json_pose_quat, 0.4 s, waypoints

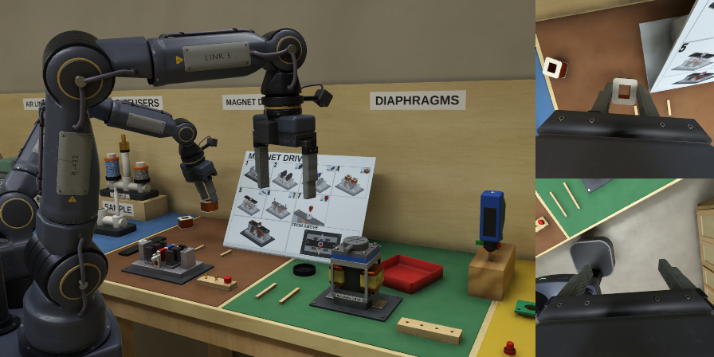R 375 -416 310, 0 0 -100, 0 -100 0, 110. L 629 251 137, 35 3 -94, 9 -100 0, 39. Base. Camera -184 -1082 499, 60 77 -20, 78 -62 -4
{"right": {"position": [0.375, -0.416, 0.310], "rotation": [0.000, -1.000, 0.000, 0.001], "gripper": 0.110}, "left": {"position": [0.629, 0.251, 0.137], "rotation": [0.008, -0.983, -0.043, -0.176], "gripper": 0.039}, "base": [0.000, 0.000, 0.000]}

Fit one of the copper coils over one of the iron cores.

{"left": {"position": [0.547, 0.185, 0.136], "rotation": [-0.036, -0.962, 0.209, -0.169], "gripper": 0.000}}
